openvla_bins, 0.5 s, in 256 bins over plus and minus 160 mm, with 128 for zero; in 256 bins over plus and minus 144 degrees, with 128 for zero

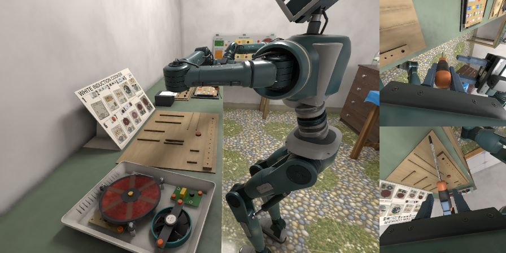R 166 -262 1074, -40 90 -19, 83 26 -50, 46. L 133 -239 1035, 37 41 83, 43 -87 23, 29. Base. Camera 1275, -1 -88 -47

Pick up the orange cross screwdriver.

136 110 132 128 128 128 108 128 128 128 128 128 128 37 128 128 128
